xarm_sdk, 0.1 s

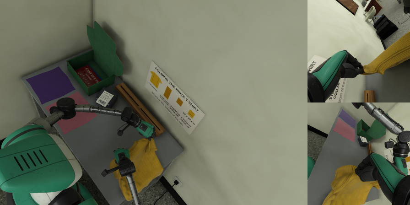R 357 -53 238, 10 -1 -99, 38 93 3, 0, tips 20 50 121, 15 61 126, 3 52 124, -13 49 122, -28 51 110. L 580 -48 239, 35 -19 -92, -22 94 -28, 0, tips 15 -41 126, 21 -54 127, 2 -51 126, -13 -47 121, -27 -49 109. Base. Camera 7 -356 1534, 48 30 -82, 74 -64 19
right.set_servo_cartesian([357.3, -52.5, 238.4, 178.3, 5.8, 157.7])
right.set_gripper_position(0)
right.move_thumb(20.0, 50.0, 120.6)
right.move_index(15.3, 60.6, 126.4)
right.move_middle(3.3, 51.5, 123.8)
right.move_ring(-13.0, 49.5, 121.9)
right.move_little(-27.7, 51.2, 109.5)
left.set_servo_cartesian([579.8, -48.4, 239.2, -163.2, 16.9, -161.9])
left.set_gripper_position(0)
left.move_thumb(14.8, -41.2, 125.5)
left.move_index(21.2, -54.0, 126.7)
left.move_middle(2.3, -50.6, 125.7)
left.move_ring(-12.7, -46.7, 121.4)
left.move_little(-27.3, -48.9, 109.3)
base.move(0.0, 0.0, 0.0)

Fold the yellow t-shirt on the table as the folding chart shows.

right.set_servo_cartesian([357.4, -14.4, 207.7, 178.1, 6.0, 157.6])
right.move_thumb(19.3, 70.2, 108.8)
right.move_index(19.3, 37.6, 117.6)
right.move_middle(4.8, 46.3, 121.4)
right.move_ring(-13.0, 50.0, 121.8)
left.set_servo_cartesian([580.4, -10.6, 209.7, -165.5, 15.5, -162.1])
left.move_thumb(19.1, -78.9, 106.2)
left.move_index(19.2, -30.8, 116.3)
left.move_middle(4.6, -39.9, 120.5)
left.move_ring(-12.7, -47.0, 121.7)
left.move_little(-27.3, -49.6, 109.3)
base.move(0.0, -0.2, 0.0)
